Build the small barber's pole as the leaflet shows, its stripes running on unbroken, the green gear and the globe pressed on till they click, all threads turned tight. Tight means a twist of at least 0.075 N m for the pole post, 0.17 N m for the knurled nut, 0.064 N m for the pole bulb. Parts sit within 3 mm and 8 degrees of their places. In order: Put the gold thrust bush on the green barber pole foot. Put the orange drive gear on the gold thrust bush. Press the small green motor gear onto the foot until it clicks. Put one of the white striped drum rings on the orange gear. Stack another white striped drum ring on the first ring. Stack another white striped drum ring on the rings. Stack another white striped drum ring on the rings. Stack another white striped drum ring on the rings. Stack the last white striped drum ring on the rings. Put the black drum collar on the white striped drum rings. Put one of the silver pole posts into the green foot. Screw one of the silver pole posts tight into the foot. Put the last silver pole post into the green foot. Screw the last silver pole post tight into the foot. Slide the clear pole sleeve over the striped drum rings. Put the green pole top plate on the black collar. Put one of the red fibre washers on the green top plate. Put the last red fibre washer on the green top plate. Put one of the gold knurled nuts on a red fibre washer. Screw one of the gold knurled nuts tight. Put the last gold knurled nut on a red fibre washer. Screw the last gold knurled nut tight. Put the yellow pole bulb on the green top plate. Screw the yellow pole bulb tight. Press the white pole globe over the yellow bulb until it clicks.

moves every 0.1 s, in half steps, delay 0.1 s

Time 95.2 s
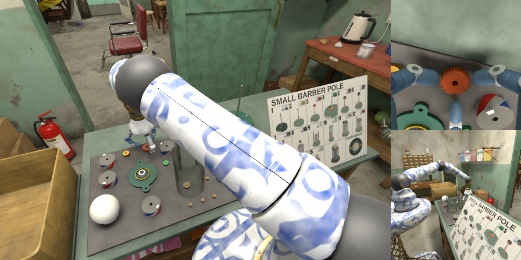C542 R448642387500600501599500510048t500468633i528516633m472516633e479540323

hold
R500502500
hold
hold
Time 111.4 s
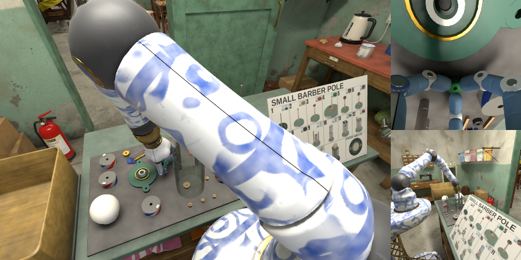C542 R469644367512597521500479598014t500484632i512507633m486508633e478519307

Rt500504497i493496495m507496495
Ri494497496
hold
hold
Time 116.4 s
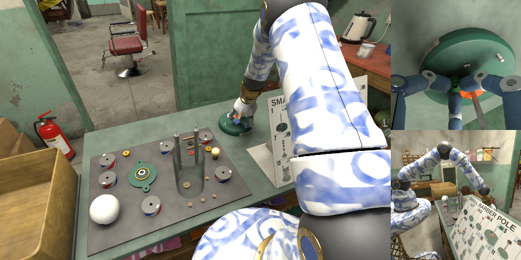C542 R546635418499595530449474582013t500484632i512507633m487506631e538517343

hold
hold
hold
hold
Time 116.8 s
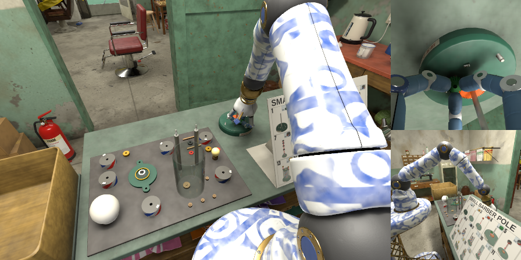C542 R546635418499595530449474582013t500484632i512506633m487506631e538517343

hold
hold
R498502501
R498506501
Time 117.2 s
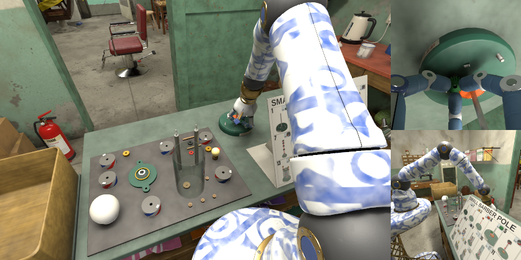C542 R546635418499595530449474582013t500484632i512506633m487506631e538517343

R498508501502500499500
R498508501
hold
hold
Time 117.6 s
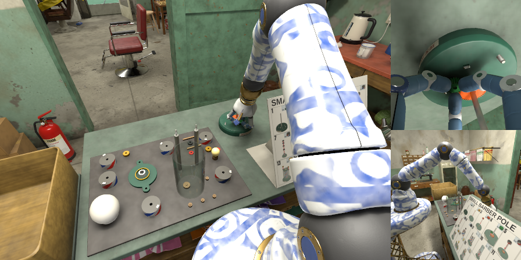C542 R546636418500595531449474582013t500485631i512506632m486507632e538518343

R498508501t500507496i490494492m512494491
R498512501t500512493i484491486m518491485
R498516501t500513492i481489484m520490483
R497518499
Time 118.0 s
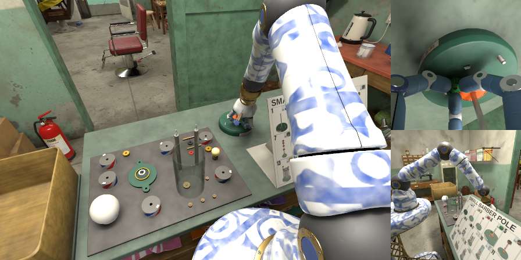C542 R546636418500595531449473582013t500485631i512506632m486507632e538518344

R498524501i481489484m520489482
R498528501t500513492m520489483
R497532499
R497534499
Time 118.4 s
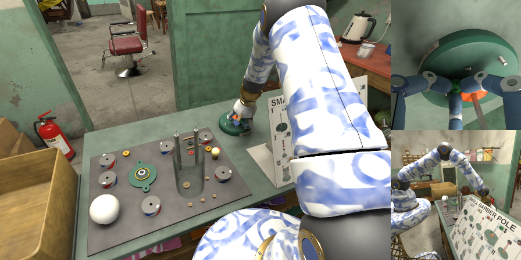C542 R546637418500595532449473582014t500486629i512508630m486508632e538519344

R496538502
R499502503
hold
hold
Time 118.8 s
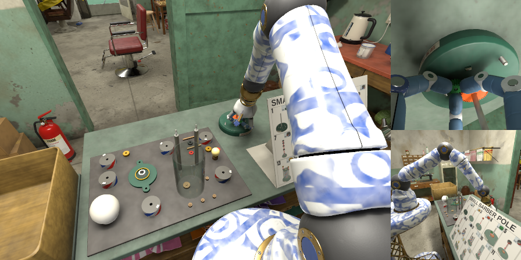C542 R546637418500595530449474582013t500486630i512507631m486508633e538518343

hold
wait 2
R496502502
R496498502
hold
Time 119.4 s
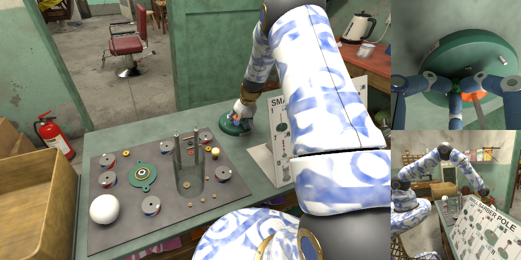C542 R546637418500595530449474582013t500485630i511507632m486507633e538518343

R498498501
Rt500514491i481489483
hold
Rt500510493i485492488m516492486
R498496501t500504498i494497497m506497496
Rt500499500i501500500m499500500
Rt500498500i501501500m499501500
Rt500498500i502501500m498501500
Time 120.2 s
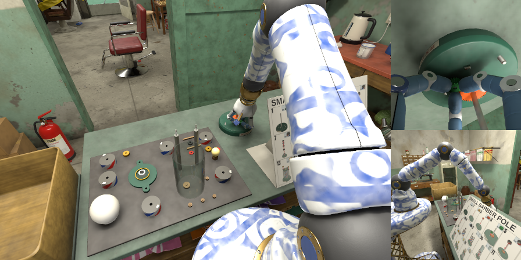C542 R546636418500595530449474582014t500484631i511507632m486507634e538518343

Rt500497500i503502500m497502500
R500498500t500493501i507504501m494504500
R500494500t500488501i512507500m490506499
R499486498t500489501i512507500m491506499
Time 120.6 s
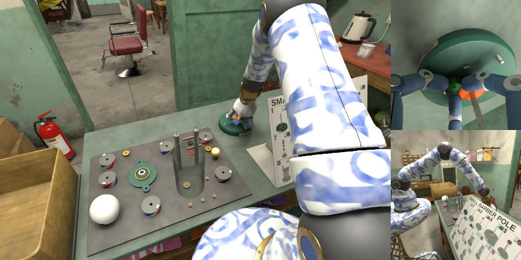C542 R545635419500595531449474582027t500477632i518510632m480511633e538517343

R501468493i508505500
R501454488
R501460488
R501474493
